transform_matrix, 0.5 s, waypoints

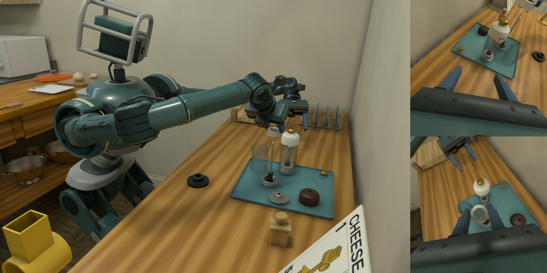R 565 35 208, 15 69 -71, 97 -22 -1, 38. L 599 297 120, 24 -78 -58, -95 -30 1, 73. Base. Camera 702 -816 528, -36 85 -39, 92 39 0
right matrix: 0.163 0.975 0.153 0.565 0.693 -0.224 0.686 0.035 0.702 -0.005 -0.712 0.208; gripper: 0.038
left matrix: 0.180 -0.954 0.239 0.599 -0.553 -0.299 -0.777 0.297 0.813 0.007 -0.582 0.120; gripper: 0.073
base: 0.000 0.000 0.000

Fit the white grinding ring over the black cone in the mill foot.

right matrix: 0.157 0.975 0.159 0.567 0.690 -0.224 0.688 0.037 0.706 0.002 -0.708 0.096; gripper: 0.028
left matrix: 0.180 -0.954 0.239 0.599 -0.553 -0.299 -0.777 0.297 0.813 0.008 -0.582 0.120
